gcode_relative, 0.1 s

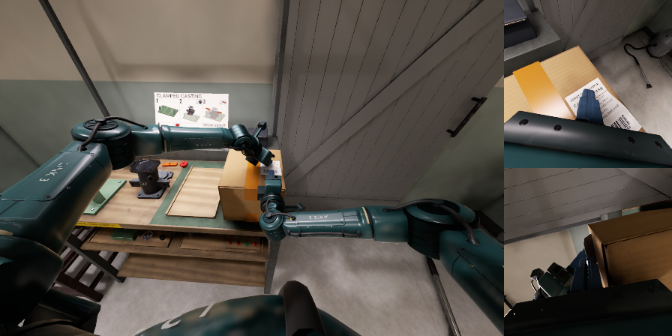R 563 51 215, 99 16 -6, -5 -1 -100, 3. L 648 71 210, 55 -39 -74, -59 -81 -2, 0. Base. Head 13 39. Camera 110 19 605, 76 17 -63, 22 -98 0

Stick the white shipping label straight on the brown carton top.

T1 G91 G1 X-0.2 Y0.0 Z1.2 A-0.1 B0.2 C0.0 S13.0
